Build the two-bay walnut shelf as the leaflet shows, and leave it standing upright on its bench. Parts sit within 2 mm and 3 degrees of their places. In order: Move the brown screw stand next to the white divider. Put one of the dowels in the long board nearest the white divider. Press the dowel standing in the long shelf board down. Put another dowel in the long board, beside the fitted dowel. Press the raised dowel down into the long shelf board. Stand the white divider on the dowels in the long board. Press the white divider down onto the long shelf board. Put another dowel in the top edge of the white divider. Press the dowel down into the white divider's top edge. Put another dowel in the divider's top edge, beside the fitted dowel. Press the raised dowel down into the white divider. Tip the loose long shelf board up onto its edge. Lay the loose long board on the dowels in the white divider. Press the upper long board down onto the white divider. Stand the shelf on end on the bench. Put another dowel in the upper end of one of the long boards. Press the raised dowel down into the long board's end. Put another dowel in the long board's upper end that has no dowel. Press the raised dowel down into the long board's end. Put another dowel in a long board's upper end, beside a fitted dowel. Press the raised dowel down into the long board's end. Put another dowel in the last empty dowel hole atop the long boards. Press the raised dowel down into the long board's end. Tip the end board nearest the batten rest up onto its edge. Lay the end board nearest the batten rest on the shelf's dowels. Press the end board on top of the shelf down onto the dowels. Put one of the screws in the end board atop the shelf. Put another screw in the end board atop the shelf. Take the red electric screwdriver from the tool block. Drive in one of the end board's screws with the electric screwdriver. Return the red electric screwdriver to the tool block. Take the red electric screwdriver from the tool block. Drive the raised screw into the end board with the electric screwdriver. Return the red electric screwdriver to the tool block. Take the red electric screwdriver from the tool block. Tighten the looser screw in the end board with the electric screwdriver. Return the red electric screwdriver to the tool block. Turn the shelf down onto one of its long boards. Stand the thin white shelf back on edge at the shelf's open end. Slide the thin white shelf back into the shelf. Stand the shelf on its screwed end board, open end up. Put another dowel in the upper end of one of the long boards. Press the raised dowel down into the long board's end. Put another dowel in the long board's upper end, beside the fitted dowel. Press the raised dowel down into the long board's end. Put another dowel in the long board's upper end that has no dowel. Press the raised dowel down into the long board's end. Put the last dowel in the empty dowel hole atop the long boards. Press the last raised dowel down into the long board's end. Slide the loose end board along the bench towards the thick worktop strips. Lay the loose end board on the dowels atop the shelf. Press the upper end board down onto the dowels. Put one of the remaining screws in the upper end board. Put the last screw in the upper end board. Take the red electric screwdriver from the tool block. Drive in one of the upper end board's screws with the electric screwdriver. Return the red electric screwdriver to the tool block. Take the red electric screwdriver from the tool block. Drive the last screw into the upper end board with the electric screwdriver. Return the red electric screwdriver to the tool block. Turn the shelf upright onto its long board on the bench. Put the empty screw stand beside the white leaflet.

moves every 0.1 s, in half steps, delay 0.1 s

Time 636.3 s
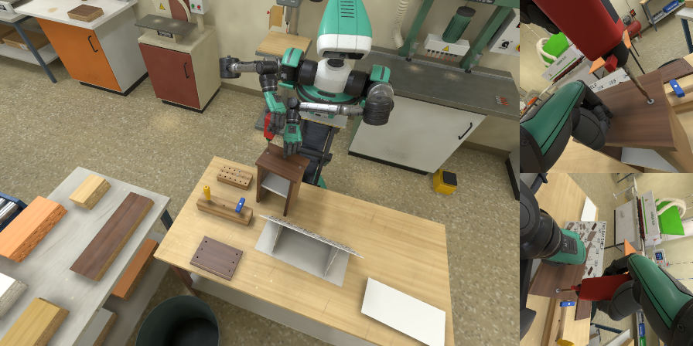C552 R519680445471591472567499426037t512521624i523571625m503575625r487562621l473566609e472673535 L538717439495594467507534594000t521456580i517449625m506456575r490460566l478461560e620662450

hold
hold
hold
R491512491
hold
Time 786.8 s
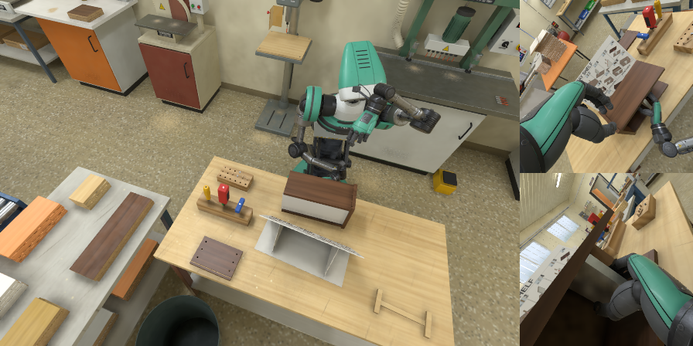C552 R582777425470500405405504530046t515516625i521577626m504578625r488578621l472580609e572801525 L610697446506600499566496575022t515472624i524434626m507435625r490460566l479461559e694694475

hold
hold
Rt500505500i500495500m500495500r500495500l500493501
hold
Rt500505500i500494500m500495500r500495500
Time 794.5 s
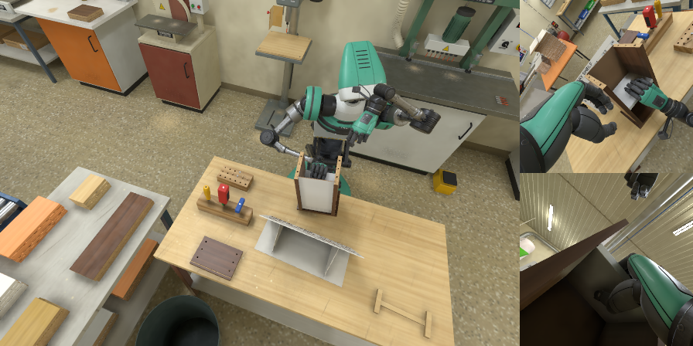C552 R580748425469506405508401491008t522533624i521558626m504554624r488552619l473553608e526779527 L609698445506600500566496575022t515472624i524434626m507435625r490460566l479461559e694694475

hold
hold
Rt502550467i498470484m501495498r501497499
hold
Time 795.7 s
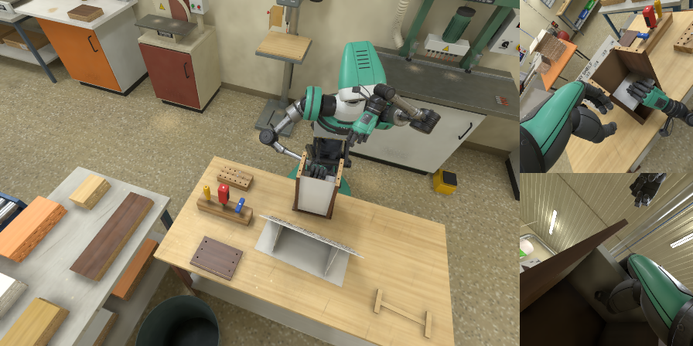C552 R579753425466498406521402494008t521533624i521558626m504554624r488550620l473553608e525778529 L609698445506600500566496575022t515472624i524434626m507435625r490460566l479461559e694694475

R499514506494502513500
R499510504497502510500t498550468
R501510504497502506500
R502504502
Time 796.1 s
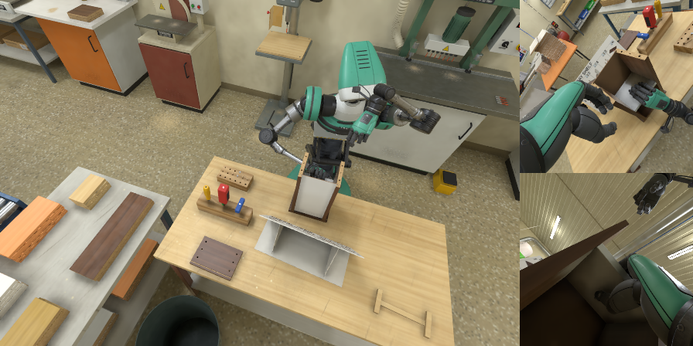C552 R579757426465493407529405496008t521533624i521558626m504554624r489550619l473553608e524778529 L609698445506600500566496575022t515472624i524434626m507435625r490460566l479461559e694694475

R502500502
hold
Rt497550468
Rt498549470i498471485
R500500502t496526490i499485494m500498499r500498499
Rt501500500i500499500m500499500r501500500
Rt500499500i500501500m500501500r500501500l500501500
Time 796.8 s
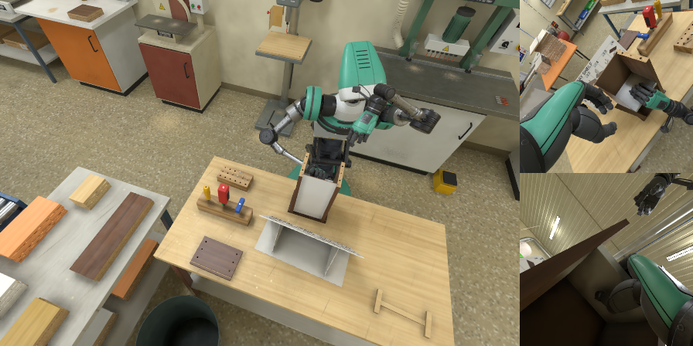C552 R579758426464492407530405497009t520533624i521559626m503555625r488551620l473553608e525779529 L610698446506600499566496575022t515472624i524434626m507435625r490460566l479461559e694694475

Rt500499500i500501500m500502500r500502500l500502500
Rt499499499i500502499m500503499r500503500l500503500
Rt499498499i500503500m500504500r500504500l500504500
Rt497494499i500508499m500509500r500511501l498512501
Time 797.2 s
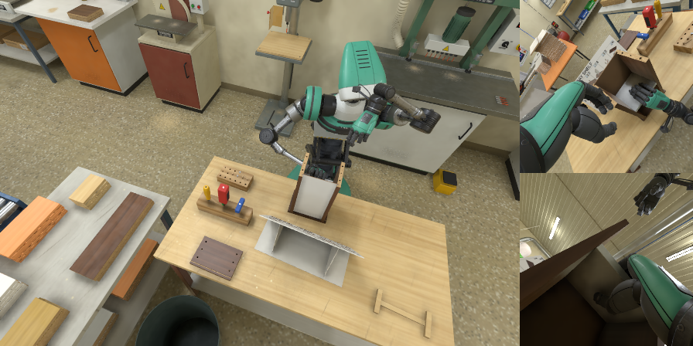C552 R579758426464492407530405497014t521530624i521561626m503557624r489553620l473556608e525779529 L610698446506600499566496575022t515472624i524434626m507435625r490460566l479461559e694694475

Rt496490500i500512499m500514501r499517502l499515501
Rt496489501i500512500m500515501l499513501
Rt497493501i500508500r499512501l500512500
Rr499507500
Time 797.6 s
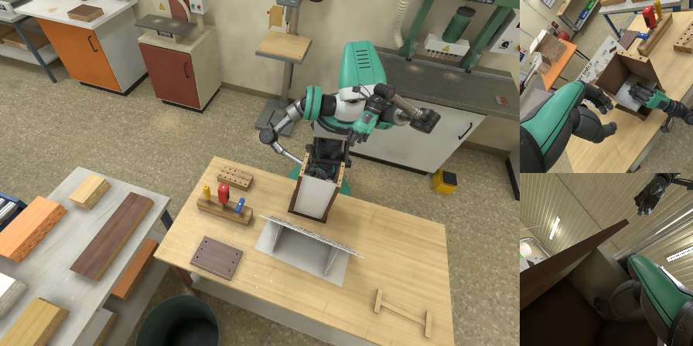C552 R579759426464492407530405497039t517519624i521574626m503573625r488570622l472571609e525779529 L610698446506600499566496575022t515472624i524434626m507435625r490460566l479461559e694694475

hold
Rt499500500
Rm501500500r500501500
hold
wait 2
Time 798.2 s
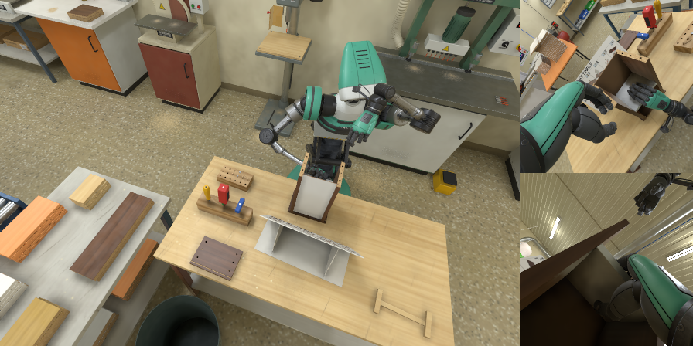C552 R579759426464492407530405497043t515518624i521576625m504575626r487576622l472577609e525779529 L610697446506600499566496575022t515472624i524434626m507435625r490460566l479461559e694694475

hold
R505500511
R511500526
R515502538
R516502545
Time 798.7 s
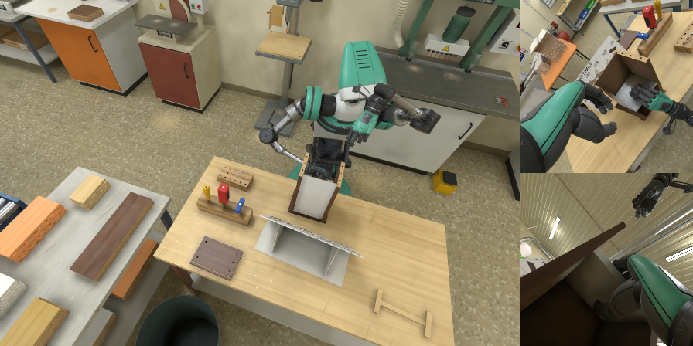C552 R581759431465492407530405497043t515518624i521576625m504575626r487576622l472577609e524779532 L610697446506600499566496575022t515472624i524434626m507435625r490460566l479461559e694694475

R521504557
R527506570
R527506570e495502524
R522502561500500500500
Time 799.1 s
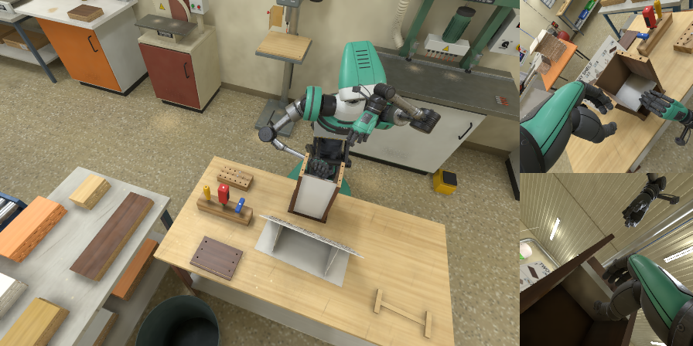C552 R586760444465492407530405497043t515518624i521576625m504575626r487576622l472577609e523780537 L610697446506600499566496575022t515472624i524434626m507435625r490460566l479461559e694694475

R515502540
R506502517
hold
hold
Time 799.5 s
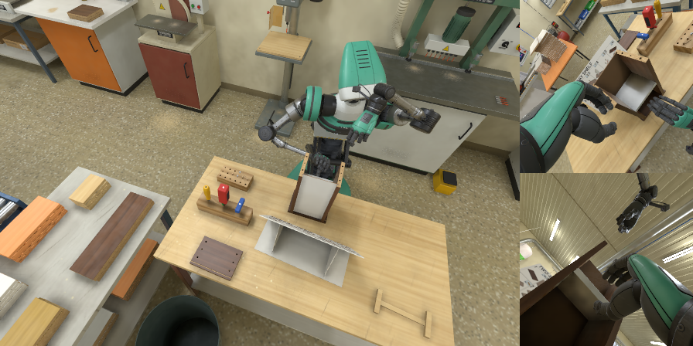C552 R588761450465492407530405497043t515518624i521576625m504575626r487576622l472577609e523780539 L610697446506600499566496575022t515472624i524434626m507435625r490460566l479461559e694694475

hold
R500494500 L500494502
R502484502e507496511 L499484504e497488504
R502472502e512486520 L501470506498500500500e497476508
R499460504498500500500e513472524 L501458506e499462510
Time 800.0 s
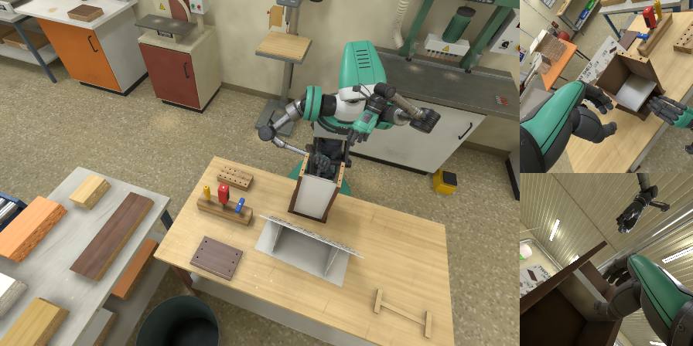C552 R588758449465492407530405497043t515518624i521576625m504575626r487576622l472577609e524779541 L610695446506600499566496575022t515472624i524434626m507435625r490460566l479461559e693691476

R499452504e513464522 L501452504e496456514
R500444502e513462520 L500446502e494452515
R502448500e512462518 L500450500e494454515
R500456500e510462515 L500456500e498456514
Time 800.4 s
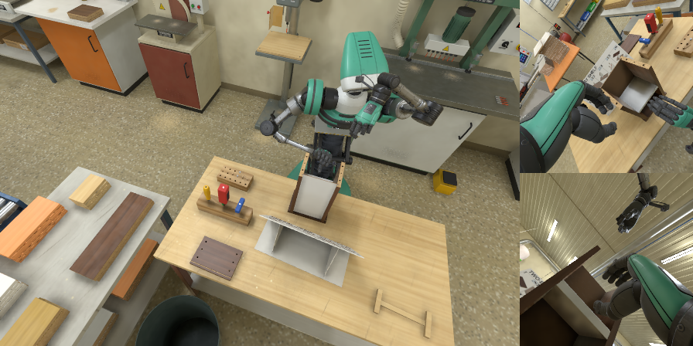C552 R588747450464491407530405498043t515518624i521576625m504575626r487576622l472577609e527771545 L610684447506600499566497575022t515472624i524434626m507435625r490460566l479461559e692681479

R500460500e508462513 L500458500e498458512
R500462500e509462511 L500462500e500460512
R500460500e509462511 L500460500e498458512
R500462500e509462511 L500462500e499460510
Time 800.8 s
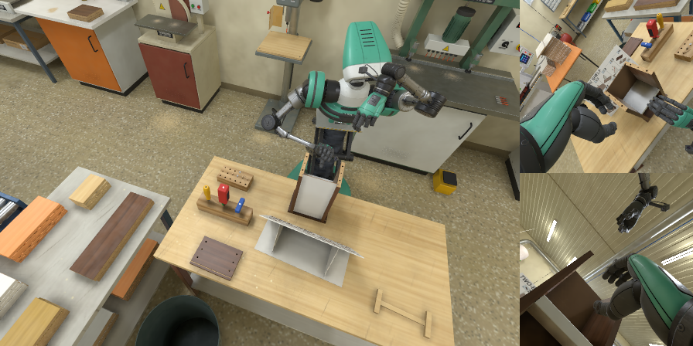C552 R588738450465491407530405498043t515518624i521576625m504575626r487576622l472577609e529763548 L610675447506600499566497575022t515472624i524434626m507435625r490460566l479461559e692672482

R500460500e509462511 L500460500e499458510
R500458500e509462511 L500458498e499458510
R500458500e509462509 L500458498e499458510
R502462500e509462509 L498462500e499460510
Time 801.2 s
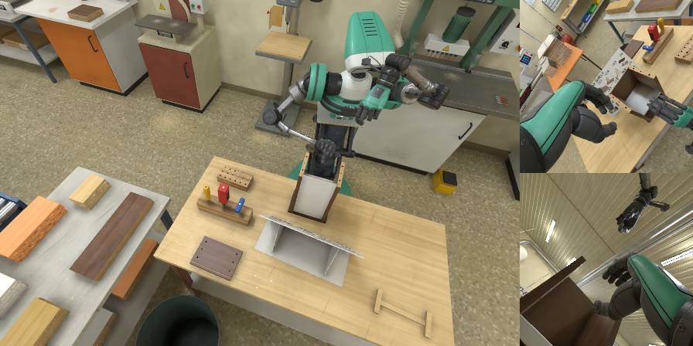C552 R588730450465491407530405498043t515518624i521576625m504575626r487576622l472577609e530755550 L610667447506600499566497575022t515472624i524434626m507435625r490460566l479461559e691663484

R500460500e509462509 L500462498e499458508
R500458500e507460509 L500458498e499458508
R500460500e507460509 L500458498e499458508
R500460500e509462511 L498460498e497458508
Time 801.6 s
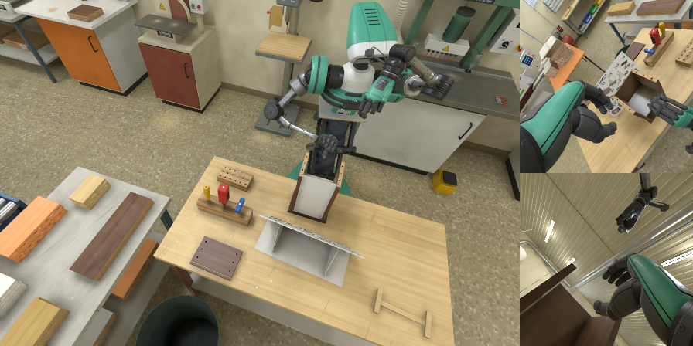C552 R588721450465491407530405498043t515518624i521576625m504575626r487576622l472577609e532747552 L610658447506600499566497575022t515472624i524434626m507435625r490460566l479461559e691654486

R500462500e511464511 L500462498e499460506
R500466500502500500500e511464511 L500466498e501462504
R500476498e511468511 L500476498502500500500e504470503
Re509486509
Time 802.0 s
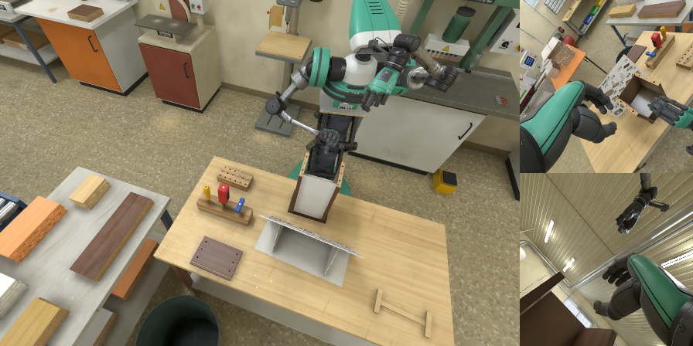C552 R588713450465492407530405497043t515518624i521576625m504575626r487576622l472577609e534739554 L610650446506600499566497575022t515472624i524434626m507435625r490460566l479461559e691646487

hold
hold
hold
hold
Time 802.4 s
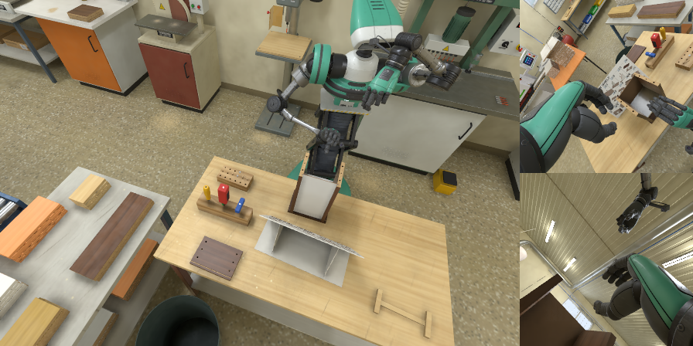C552 R588713449465492407530405497043t515518624i521576625m504575626r487576622l472577609e535739555 L610650446506600500566496575022t515472624i524434626m507435625r490460566l479461559e691646486

R500496502
Rt500499500i500502500m500499499
Rt500492501i499510501m500487493r500493498l501498500
Rt500482501i497520501m501474477r501474484l503483496
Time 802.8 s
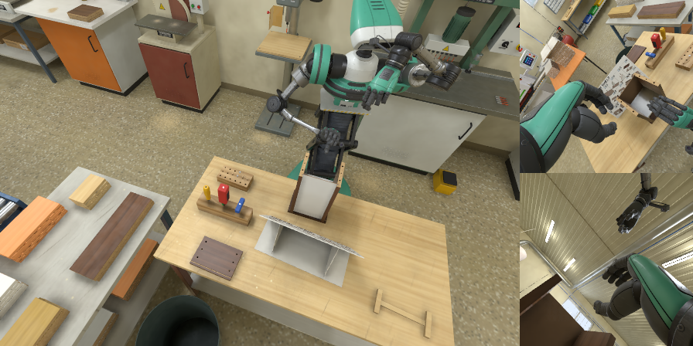C552 R588713450465492407530405497044t515517624i521577625m504574625r487576622l472577609e535739555 L610650446506600500566496575022t515472624i524434626m507435625r490460566l479461559e691646487

Rt500475499i495525498m502471459r502466464l507464479
Rt500478497i497519497m500482461r502475455l506465461
Rm500494477r502490466l503482460
Rt500494499i498504499m501499490l501497476
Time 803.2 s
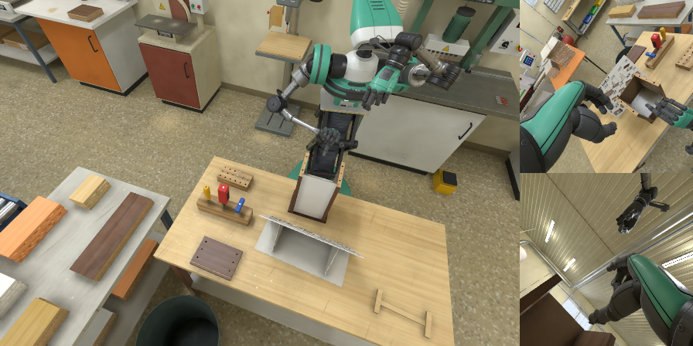C552 R588713449465492407530405497067t515491624i517604624m506543582r489540579l479539579e535739555 L610650446506600500566496575022t515472624i524434626m507435625r490460566l479461559e691646487

Rm501500495l500501488
Ri499500500r500500495
Rt500503501i500499500
R493484495503502496500t500511502i500494502
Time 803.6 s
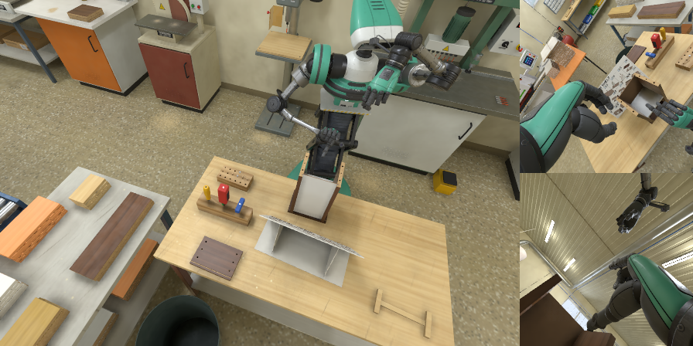C552 R588713449465492407530405497072t515488623i515606624m506543575r490540568l479539561e535739555 L610650446506600500566496575022t515472624i524434626m507435625r490460566l479461559e691646487

R480462485509504493500t500515501i500489502
R465438475515506490500t500514498i500485499
R452420467520510485500t500510494i500488497
R438420466523512481500t500510487i500490490
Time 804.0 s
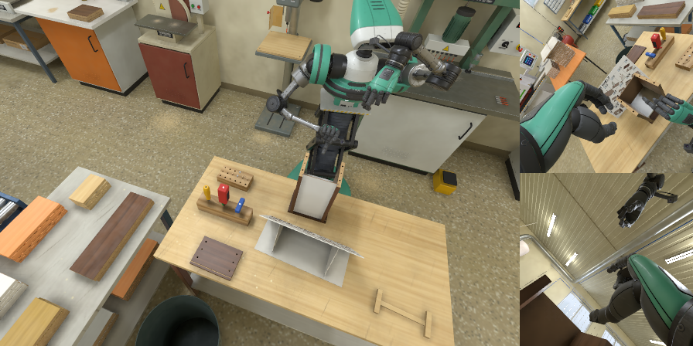C552 R582704446461502408524404488048t515504623i515591625m506543575r490540566l479539560e535739553 L610650446506600500566496575022t515472624i524434626m507435625r490460566l479461559e691646487

R428432468525512481500t501510485i501489484e490484472
R421448471527512479500t501510488i501489486e481476473
R415462475529512478500t501512493i501490492e479472475
R410474478529512480500i501490498e476470481
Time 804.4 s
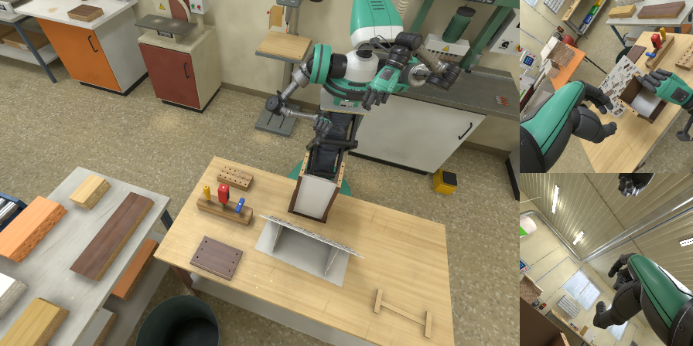C552 R566692439455525414508405469028t516517608i516576608m506543575r490540566l479539560e532734547 L610650446506600500566496575022t515472624i524434626m507435625r490460566l479461559e691646487

R410484482529514480500t501511499i501489500e476470483
R409490486527514479500t500501500i500497499m500500499r500500499l500500499e476470487
R408492492527514477500t501511496i502490494m500500497r500500497l500500497e475468491
R407494500529514478500t500497500i500497500m500501500r500501500l500500499
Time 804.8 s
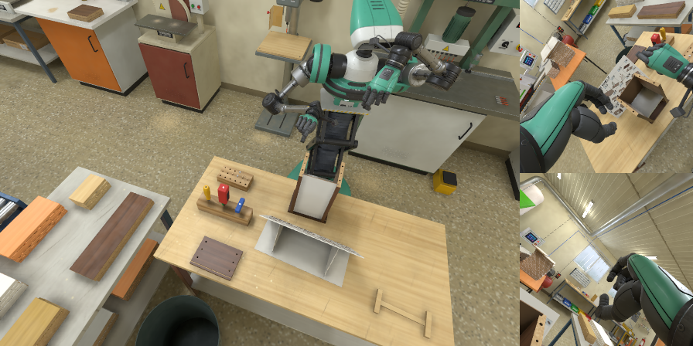C552 R547690436453548426490414450014t517526606i517567607m507543574r490540566l479539559e526728545 L610650446506600500566496575022t515472624i524434626m507435625r490460566l479461559e691646487

R406492508529514480500t500500501i500498502m500500501r500500501l500500501
R407496516529514480500t500499502
R410496522527514479500
R414500527527512479500t501508497i502492496m500500499r500500499l500500499e475468509
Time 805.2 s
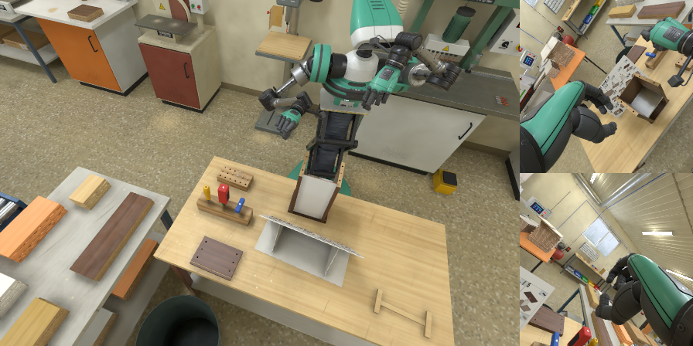C552 R527690438456569443471429436010t517529606i518564608m507543574r490540566l479539560e521721545 L610650446506600500566496575022t515472624i524434626m507435625r490460566l479461559e691646487

R413508531527512479500t500501500i500500499m499500500r500501500l501500500e476468511
R415522533529514480500i499502501e480476515
R419538536529514480500m500500501
R431560533527512479500
